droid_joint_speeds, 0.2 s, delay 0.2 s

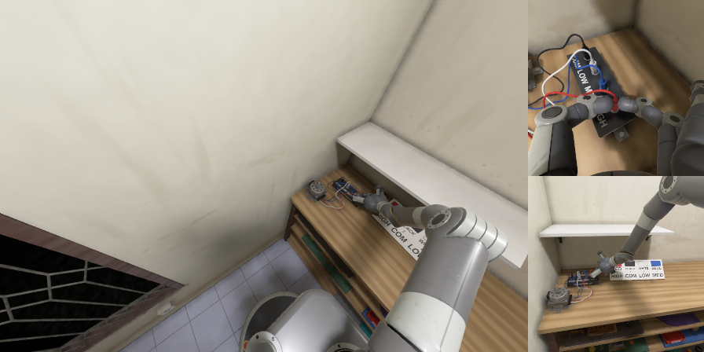R joints -7 74 7 76 -67 -37 136, 789 304 67, 45 66 -60, 83 -56 0, 5, tips 0 -16 157, 30 116 164, 0 13 160, -30 118 163. Torso joints 892. Base. Camera -15 215 954, 38 49 -78, 79 -61 0

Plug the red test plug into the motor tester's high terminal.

[0.00, 0.07, 0.00, -0.07, 0.00, 0.00, -0.01, 1.00, 0.000, 0.000, 0.000, 0.000, 0.000, 0.000, 0.000, 0.000, 0.000, 0.000, 0.000, 0.000, 0.000, 0.000, 0.000, 0.00]
